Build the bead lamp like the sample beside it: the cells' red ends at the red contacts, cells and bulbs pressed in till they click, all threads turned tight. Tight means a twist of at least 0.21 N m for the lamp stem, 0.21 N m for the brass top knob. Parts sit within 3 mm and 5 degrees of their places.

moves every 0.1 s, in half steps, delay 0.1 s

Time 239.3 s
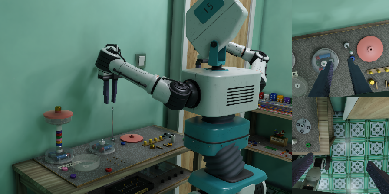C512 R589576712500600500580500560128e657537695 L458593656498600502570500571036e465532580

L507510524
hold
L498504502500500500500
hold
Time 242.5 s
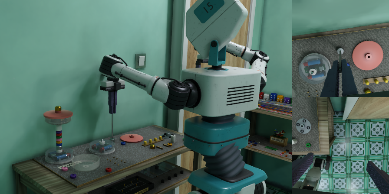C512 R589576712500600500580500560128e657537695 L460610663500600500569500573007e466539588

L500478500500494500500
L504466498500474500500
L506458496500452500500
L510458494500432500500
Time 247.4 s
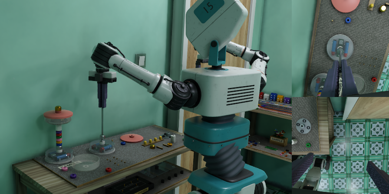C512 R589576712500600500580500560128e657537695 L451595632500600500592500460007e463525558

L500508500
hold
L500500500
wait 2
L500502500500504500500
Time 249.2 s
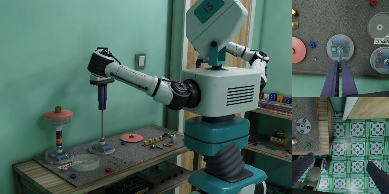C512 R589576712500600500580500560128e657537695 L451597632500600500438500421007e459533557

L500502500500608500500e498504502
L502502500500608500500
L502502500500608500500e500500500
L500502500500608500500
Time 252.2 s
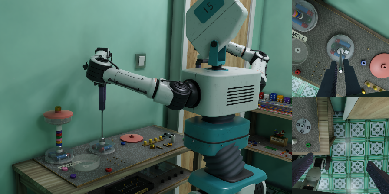C512 R589576712500600500580500560128e657537695 L451597632500600500501500600016e457539558

L500500500500388500500
L500500500500390500500
L500500500500390500500
L500500500500388500500e504488498
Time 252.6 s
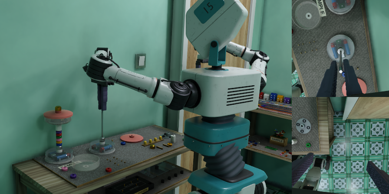C512 R589576712500600500580500560128e657537695 L451597631500600500425500567016e458537557

L500500500500388500500
L500500500500390502500
L500500500500390502500
L500500500500388500500e504488498
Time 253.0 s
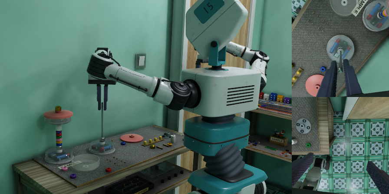C512 R589576712500600500580500560128e657537695 L451597631500600500401500488016e459535557

L500500500502388500500
L500500500500390500500
L500500500500390500500e506486500
L500500500500388500500
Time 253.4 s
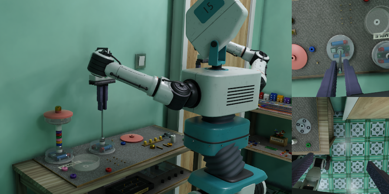C512 R589576712500600500580500560128e657537695 L451597631500600500444500417016e459533557

L500500500500388500500
L500500500500390500500
L500500500500390500500e506484500
L500500500500390500500
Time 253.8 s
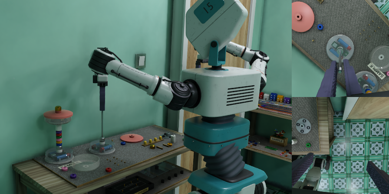C512 R589576712500600500580500560128e657537695 L451597632500600500525500403016e460530557

L500500500500390500500
L500500500500400500500
L500500500500418500484
L500500500500452500500
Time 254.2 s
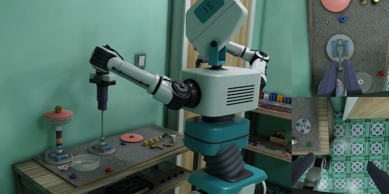C512 R589576712500600500580500560128e657537695 L451597632500600500586500450016e462528557

L500500500500484500500
hold
hold
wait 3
L502500500500534500500e502498500
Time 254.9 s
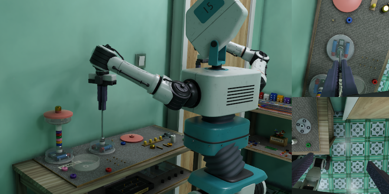C512 R589576712500600500580500560128e657537695 L451597632500600500593500462007e462527557

L502502500500572500500
L502502500500594500500
L500502500500604500500
L500502500500608500500
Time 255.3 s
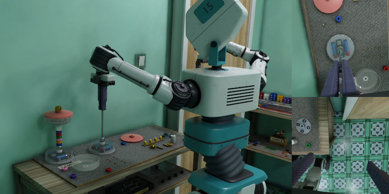C512 R589576712500600500580500560128e657537695 L451597632500600500566500425007e461528557

L500502500500610500500e496510500
L502502500500610500500
L502502500500610500500
L502502498500610500500
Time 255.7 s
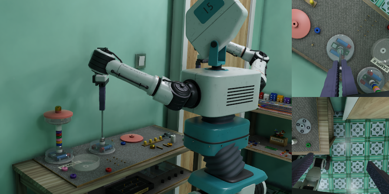C512 R589576712500600500580500560128e657537695 L451597632500600500489500401007e460531557

L500502498500610500500e496508500
L500502500500610500500
L500502500498610500500
L500502498500610500500
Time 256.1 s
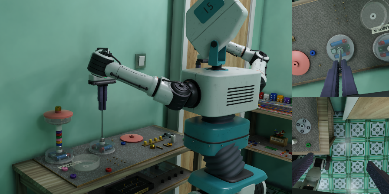C512 R589576712500600500580500560128e657537695 L451597632500600500418500442007e459533557

L500502498500610500500e498506498
L500502498500610500500
L500502500500608500500
L500502500500608500500
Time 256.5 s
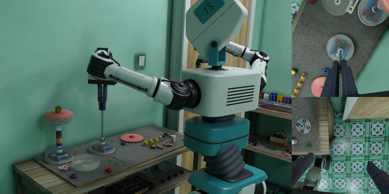C512 R589576712500600500580500560128e657537695 L451597632500600500403500523007e459535557

L500502498500610500500
L500502498500610500500e498506498
L500502498500610500500
L500502500500610500500
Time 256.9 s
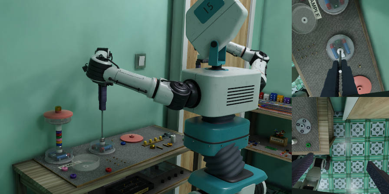C512 R589576712500600500580500560128e657537695 L451597632500600500452500587007e458538557

L500502500500610500500e498506502
L500502500500610500500
L500502500500608500500
L500502500500598500500
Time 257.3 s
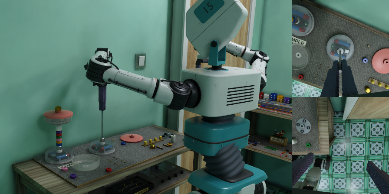C512 R589576712500600500580500560128e657537695 L451597632500600500533500594007e457539557

L500502500500582500510e500502500
L500502500500548500509
L500500500500516500500
hold
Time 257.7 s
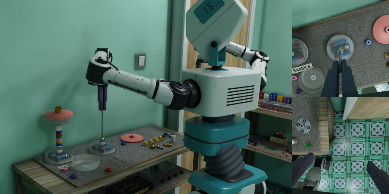C512 R589576712500600500580500560128e657537695 L451598632500600500580500560007e457540557

L500500500500500500500
hold
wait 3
L500500500500464500500
L500500500500428500500
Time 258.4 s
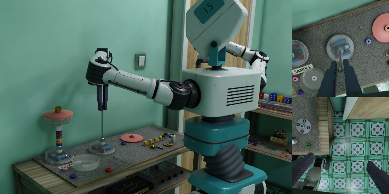C512 R589576712500600500580500560128e657537695 L451598632500600500581500559016e457540557

L500500500500408500500
L500500500500396500500e502490502
L500500500500392500500
L500498502500390500500
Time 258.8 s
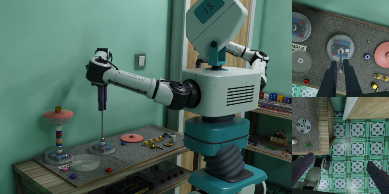C512 R589576712500600500580500560128e657537695 L451598631500600500527500596016e457539558

L500500500500390500500e504488498
L500500500500390500500
L500500500500390500500
L500500500500390500500
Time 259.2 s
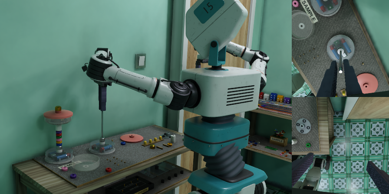C512 R589576712500600500580500560128e657537695 L451597632500600500446500584016e458537558

L500500500502390500500
L500500500502390502500e504486496
L500500500500390500500
L500498500500392500500
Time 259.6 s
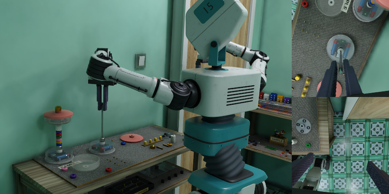C512 R589576712500600500580500560128e657537695 L451598632500600500401500515016e458535557

L500500500500392500500
L500500500500390500500e504488500
L500500500500390500500
L500500500500390500500
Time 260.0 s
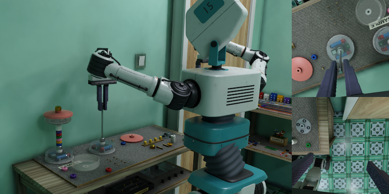C512 R589576712500600500580500560128e657537695 L451598632500600500422500437016e459533557

L500502500500390500500e506488500
L500500500500390500500
L500498500500390500500
L500498500500390500500
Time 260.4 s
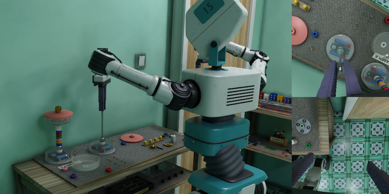C512 R589576712500600500580500560128e657537695 L451598632500600500495500400016e460531557

L500500500500390500500e506484502
L500500500500394500500
L500500500500404500500
L500502500500418500484
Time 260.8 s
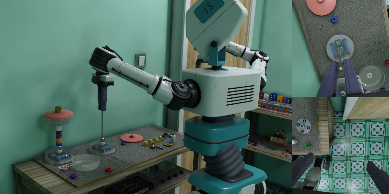C512 R589576712500600500580500560128e657537695 L451597632500600500571500429016e461528557

L500500500500452500500
L500498500500484500500
L500500500
hold
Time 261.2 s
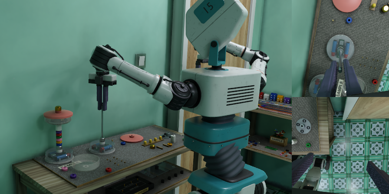C512 R589576712500600500580500560128e657537695 L451597632500600500593500462010e462527557

hold
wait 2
L500502500500534500500e500500500
L500504500500570500500
L500504500500592500500
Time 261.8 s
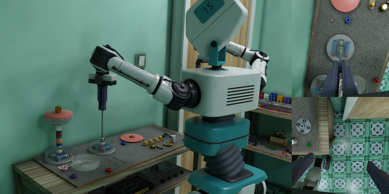C512 R589576712500600500580500560128e657537695 L451597632500600500588500453007e462527557

L500504498500604500500
L500504498500608500500
L500504500500608500500e496510500
L500504500500608500500
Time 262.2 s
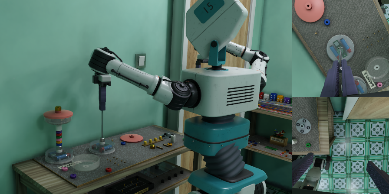C512 R589576712500600500580500560128e657537695 L451597632500600500532500405007e460530557

L502504500500610500500
L500504498500610500500
L500504498500610500500e496510498
L500504498500608500500
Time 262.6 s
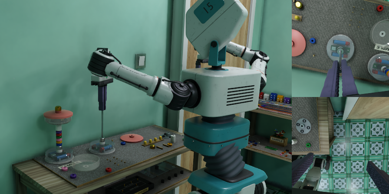C512 R589576712500600500580500560128e657537695 L451597632500600500451500413007e459533557

L500504500500608500500
L500504500500610500500e498508500
L500504498500610500500
L500504498500608500500
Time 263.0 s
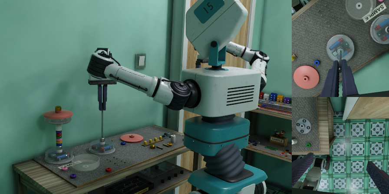C512 R589576712500600500580500560128e657537695 L451598632500600500403500477007e459534557

L500504498500608500500
L500504498500610500500e498504500
L500504498500610500500
L500504500500608500500
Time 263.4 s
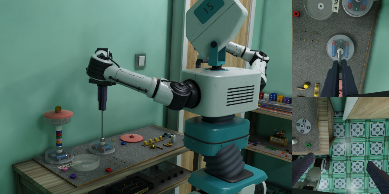C512 R589576712500600500580500560128e657537695 L451598632500600500417500556007e458536557

L500504498500608500500
L500504498500610500500
L500504498500610500500e498506500
L500504500500608500500
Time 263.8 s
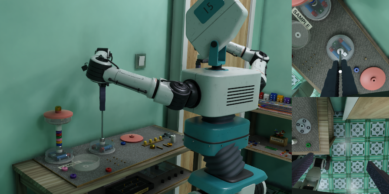C512 R589576712500600500580500560128e657537695 L451598632500600500486500599007e458539557

L500504500500606500500
L500504498500598500500
L500504500500582500510
L500502500500548500509
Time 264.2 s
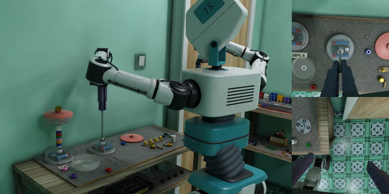C512 R589576712500600500580500560128e657537695 L451598632500600500561500579007e457540557

hold
L500502500500502500500
hold
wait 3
L500498500500466500500e502492498
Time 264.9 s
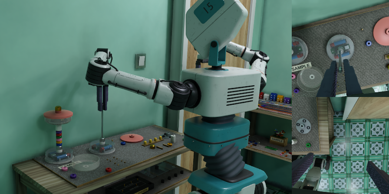C512 R589576712500600500580500560128e657537695 L451598632500600500576500565016e457541558

L500498500500430500500
L500500500500408500500
L500502500500398500500e502492500
L500500500500394500500
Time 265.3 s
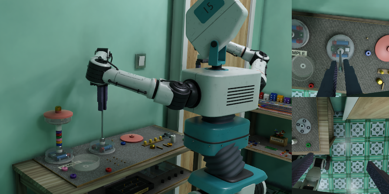C512 R589576712500600500580500560128e657537695 L451598632500600500540500592016e457540557

L502498500500392500500
L500500500500392500500e504490498
L500500500500392500500
L500500500500392500500
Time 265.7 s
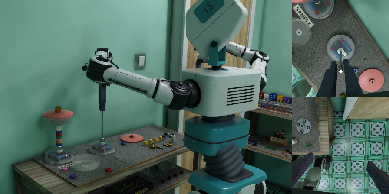C512 R589576712500600500580500560128e657537695 L451598632500600500461500592016e458538557

L500502500500394500500
L498500500502394500500e504486496
L500498500502392500500
L502500500500392500500
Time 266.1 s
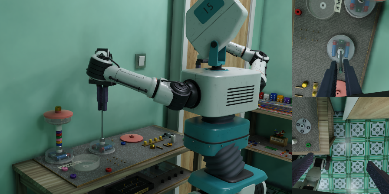C512 R589576712500600500580500560128e657537695 L451598632500600500406500534016e458536557

L500502500500392500500
L498500500500392500500
L500500500500392500500e504486502
L500500500500394500500
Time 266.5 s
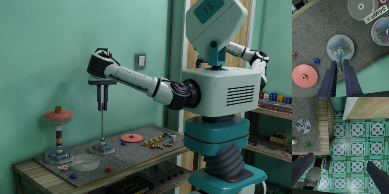C512 R589576712500600500580500560128e657537695 L451598632500600500412500453016e459535557

L500498500500394500500
L500500500500392500500
L500500500500392500500e506486502
L500500500500392500500
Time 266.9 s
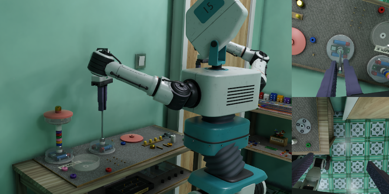C512 R589576712500600500580500560128e657537695 L451598632500600500474500403016e460532557

L500500500500392500500
L500500500500394500500
L500500500500396500500e506484502
L500500500500404500500
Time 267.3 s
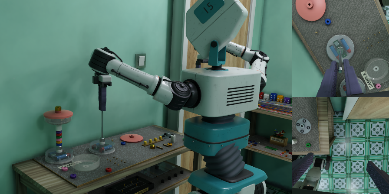C512 R589576712500600500580500560128e657537695 L451598632500600500553500415016e461530557

L500500500500420500484
L500500500500452500500
hold
hold
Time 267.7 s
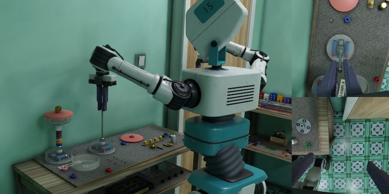C512 R589576712500600500580500560128e657537695 L451598632500600500591500458016e462527557

hold
hold
hold
hold
L500502500500536500500
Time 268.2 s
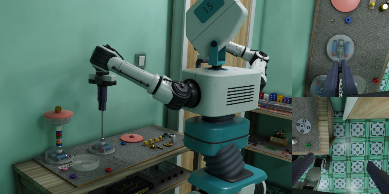C512 R589576712500600500580500560128e657537695 L451598632500600500591500459007e462527557

L500502500500574500500
L500504500500598500500
L502504500500610500500e496510498
L502504498500614500500
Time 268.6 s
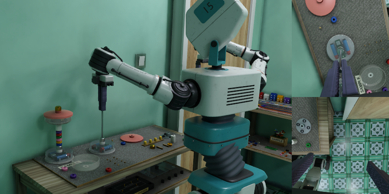C512 R589576712500600500580500560128e657537695 L451598632500600500553500415007e461529557

L502504498500616500500
L500504500500616500500
L500504500500616500500e496510500
L500504498500616500500
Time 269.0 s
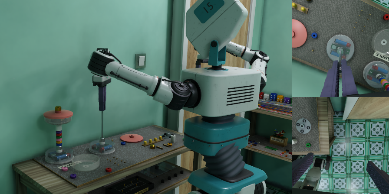C512 R589576712500600500580500560128e657537695 L451598632500600500469500405007e460532557

L500504498500616500500
L500504498500616500500
L500504498500616500500e498508500
L500504498500616500500
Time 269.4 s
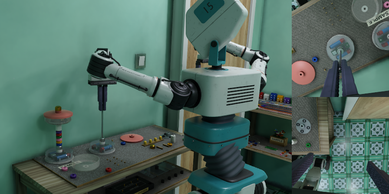C512 R589576712500600500580500560128e657537695 L451598632500600500407500464007e459535557

L500504498500616500500
L500504498500616500500
L500504498500616500500e498506498
L500504498500616500500
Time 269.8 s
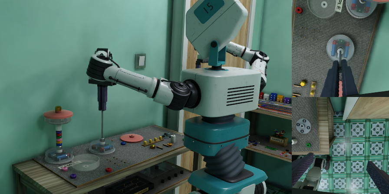C512 R589576712500600500580500560128e657537695 L451598632500600500413500550007e458537557

L500504498500616500500
L500504498500616500500
L500504498500616500500e498506500
L500504498500616500500
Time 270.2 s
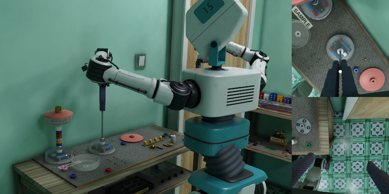C512 R589576712500600500580500560128e657537695 L451598632500600500484500599007e458539557

L500504500500614500500
L500504500500604500500
L500504500500586500510
L500502500500550500509e500498498
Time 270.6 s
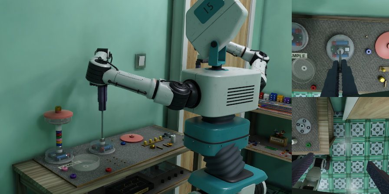C512 R589576712500600500580500560128e657537695 L451598632500600500561500579007e457540558

hold
L500502500500502500500
hold
L500500500
